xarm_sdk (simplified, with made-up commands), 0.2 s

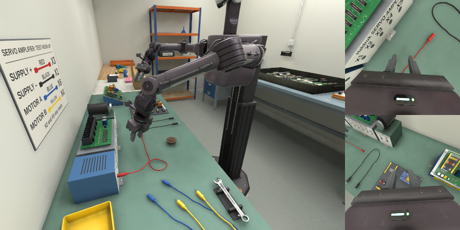R 553 -323 225, 55 38 -74, 58 -82 0, 32. L 630 203 76, 23 -32 -92, -82 -57 -1, 32. Base. Camera 662 891 505, -27 -87 -43, -96 29 0
right.set_servo_cartesian([553.4, -323.3, 224.8, 179.8, -42.0, 35.4])
right.set_gripper_position(249)
left.set_servo_cartesian([629.6, 202.5, 75.6, -179.6, -22.9, -55.5])
left.set_gripper_position(249)
base.move(0.0, 0.0, 0.0)

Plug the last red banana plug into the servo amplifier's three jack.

right.set_servo_cartesian([553.9, -323.3, 225.3, 179.7, -42.1, 35.5])
left.set_servo_cartesian([614.7, 152.8, 73.3, -179.8, -22.9, -69.8])
base.move(-0.1, 0.0, 0.0)
